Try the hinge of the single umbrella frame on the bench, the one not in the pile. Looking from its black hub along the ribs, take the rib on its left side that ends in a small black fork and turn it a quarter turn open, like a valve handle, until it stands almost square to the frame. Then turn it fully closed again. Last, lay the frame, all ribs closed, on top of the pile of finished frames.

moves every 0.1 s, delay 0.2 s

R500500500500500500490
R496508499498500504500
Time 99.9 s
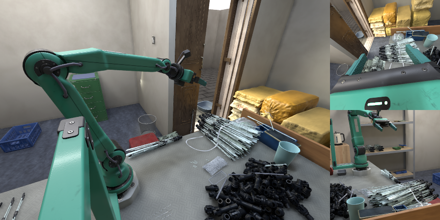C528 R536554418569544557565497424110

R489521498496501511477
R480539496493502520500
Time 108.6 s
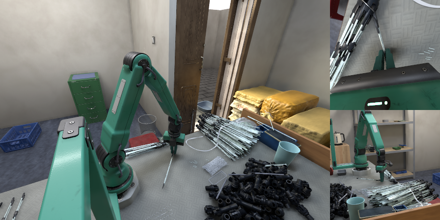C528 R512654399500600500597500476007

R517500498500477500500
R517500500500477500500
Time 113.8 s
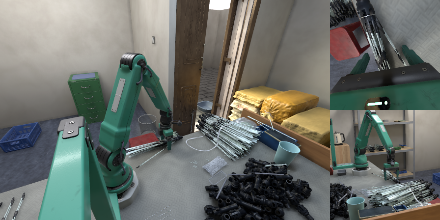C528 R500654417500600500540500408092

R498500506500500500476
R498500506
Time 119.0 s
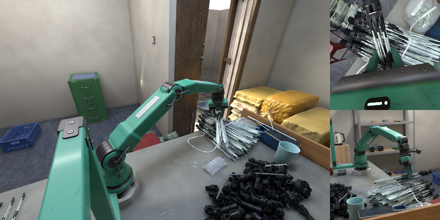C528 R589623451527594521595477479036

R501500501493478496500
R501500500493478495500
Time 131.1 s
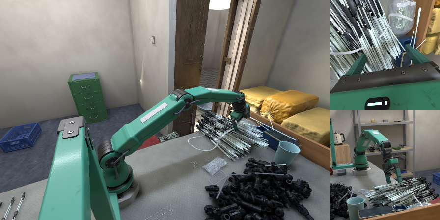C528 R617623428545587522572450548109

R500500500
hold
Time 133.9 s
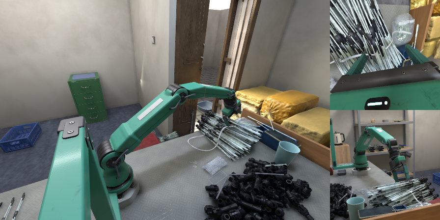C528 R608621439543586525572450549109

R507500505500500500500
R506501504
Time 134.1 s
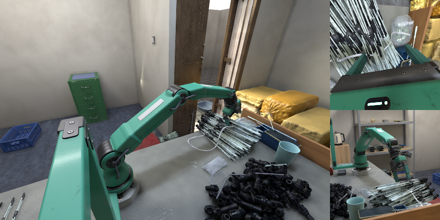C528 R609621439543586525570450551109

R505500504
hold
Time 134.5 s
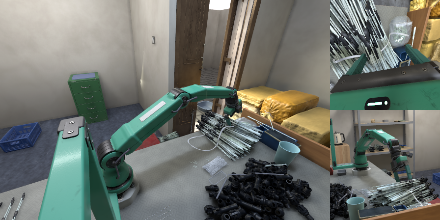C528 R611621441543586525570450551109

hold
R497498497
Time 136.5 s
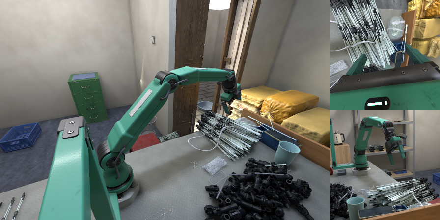C528 R599595432544586525570450551109

hold
hold
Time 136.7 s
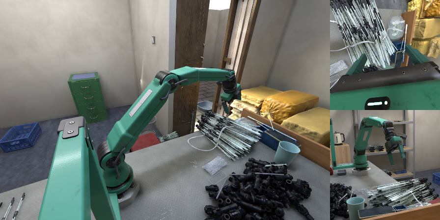C528 R599595432544586525570450551109

done
